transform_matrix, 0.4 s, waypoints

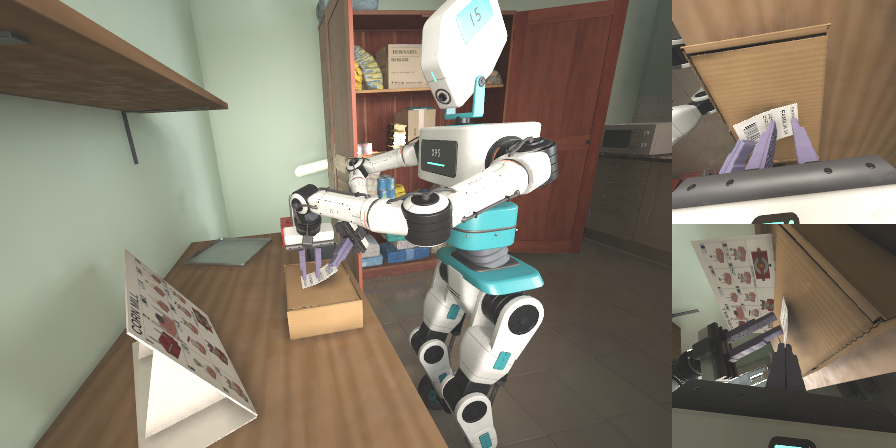R 468 -7 905, 60 72 -35, -49 -1 -87, 0. L 541 14 895, 1 -34 -94, 100 1 0, 27. Base. Camera 595 823 1296, -16 -94 -30, -98 19 -6
right matrix: 0.628 -0.492 0.603 0.468 -0.695 -0.006 0.719 -0.007 -0.350 -0.871 -0.346 0.905; gripper: 0.000
left matrix: -0.013 1.000 0.005 0.541 0.940 0.014 -0.342 0.014 -0.342 0.000 -0.940 0.895; gripper: 0.027
base: 0.000 0.000 0.000

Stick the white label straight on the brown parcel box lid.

right matrix: 0.625 -0.498 0.601 0.471 -0.697 -0.010 0.717 -0.007 -0.351 -0.867 -0.353 0.885; gripper: 0.013
left matrix: -0.013 1.000 0.005 0.540 0.939 0.014 -0.342 0.013 -0.342 0.001 -0.940 0.873
